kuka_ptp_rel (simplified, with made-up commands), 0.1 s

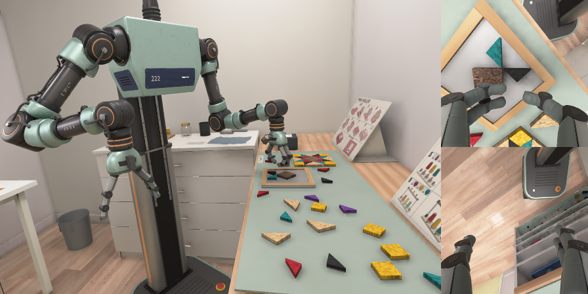R joints -24 40 134 36 -101 -63, 285 -318 111, 0 0 -100, 0 100 0, 126, tips 0 -75 146, 12 74 147, -12 74 147. L joints -4 11 109 12 -106 -14, 392 283 54, 0 0 -100, -95 30 0, 24, tips 0 21 130, 12 -20 131, -12 -20 131. Torso joints 819. Base. Camera 888 -605 390, -66 72 -24, 75 66 -8

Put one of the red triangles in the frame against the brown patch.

R: PTP_REL {A1 -0.03, A2 0.14, A3 -0.04, A4 0.11, A5 0.12, A6 0.05}
L: PTP_REL {A1 3.17, A2 1.55, A3 -4.54, A4 1.38, A5 1.09, A6 -4.83}
L: GRIP(23.7)
